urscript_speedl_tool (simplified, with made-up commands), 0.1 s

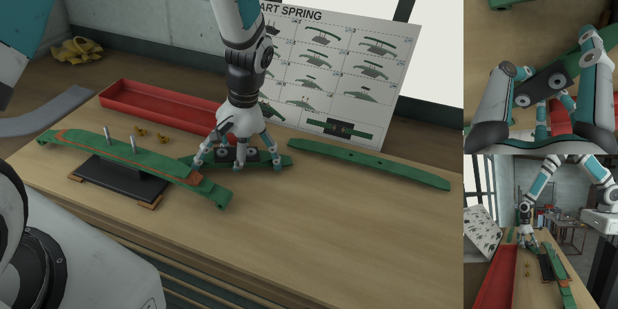R 19 511 570, -7 100 -1, -11 0 99, 33, tips 0 -29 146, 91 -31 144, 12 19 146, -12 19 146, -90 -31 144. Base. Camera 546, 1 66 75, 100 -2 0

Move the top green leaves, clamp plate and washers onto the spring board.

speedl(in_tool([0.000, 0.000, 0.000, 0.00, 0.00, 0.00]), a=5)
rq_move(226)
set_thumb([0.000, 0.000, 0.000])
set_index([0.000, 0.000, 0.000])
set_middle([0.012, -0.001, 0.000])
set_ring([-0.011, -0.001, 0.000])
set_little([0.000, 0.000, 0.000])
set_base([0.000, 0.000, 0.00])
